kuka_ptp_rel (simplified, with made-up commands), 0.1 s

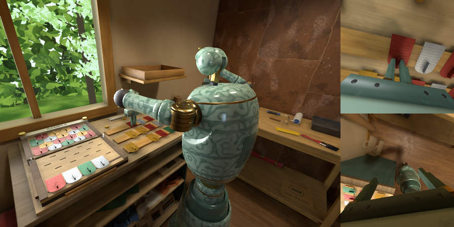R joints 153 90 -115 121 -137 150 -148, 337 -431 240, 0 1 -100, -86 -50 -1, 110. L joints 104 20 -110 69 -106 90 20, 592 143 46, -1 1 -100, 0 -100 -1, 12. Torso joints 284. Base. Camera -266 687 567, 62 -68 -40, -72 -69 6

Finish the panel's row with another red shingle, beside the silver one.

L: GRIP(0.0)
